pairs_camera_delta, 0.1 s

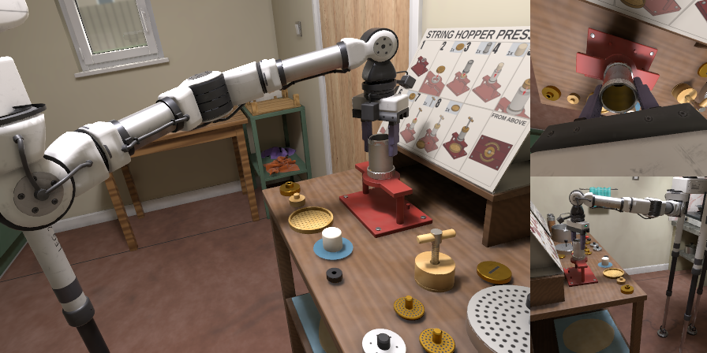R 263 -65 806, 15 90 40, 64 21 -73, 52. Base. Camera 467, -15 -91 -40

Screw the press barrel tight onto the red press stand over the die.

position x=+0 y=+0 z=+0 rotation rx=+4.3 ry=+25.6 rz=+11.0 grip=-10
